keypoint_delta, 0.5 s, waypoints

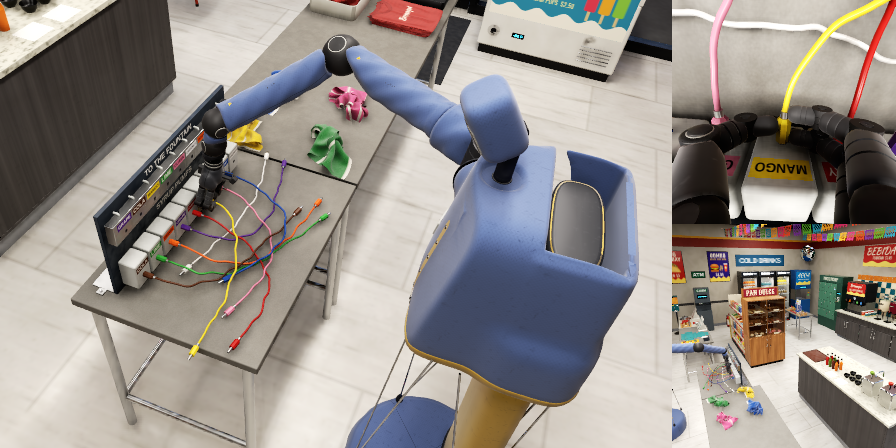R -314 1495 1565, -11 99 4, -33 1 -94, 9, tips 0 -17 157, 15 13 159, -15 16 159. Base. Camera 1547, 5 71 71, 100 -8 0

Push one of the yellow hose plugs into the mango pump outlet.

R501501499505499515495500485t500493501i500510501m500507500 B500500500
